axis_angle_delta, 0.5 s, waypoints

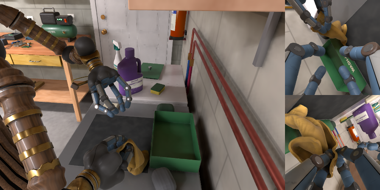R 836 -47 135, 16 95 -27, -24 30 92, 0, tips 0 -6 182, 15 5 180, 3 13 182, -11 2 182. L 776 65 202, 61 -40 -69, -79 -28 -54, 50, tips 0 35 179, 35 0 179, 0 -35 179, -35 0 179. Base. Camera 1006 -459 610, -21 82 -52, 97 25 0

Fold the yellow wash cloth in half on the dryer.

right position: 1.5 0.0 1.3; rotation: 0.28 0.92 -0.29 19.2; thumb: 0.0 3.3 -2.2; index: -4.0 -0.5 -3.1; middle: -0.3 -4.5 -3.5; ring: 4.4 -0.1 -3.6
left position: -0.1 2.3 -2.2; rotation: -0.53 -0.69 -0.50 9.3; gripper: 5.0; thumb: 0.0 0.0 0.0; index: 0.0 0.0 0.0; middle: 0.0 0.0 0.0; ring: 0.0 0.0 0.0
base: 0.0 0.0 0.0
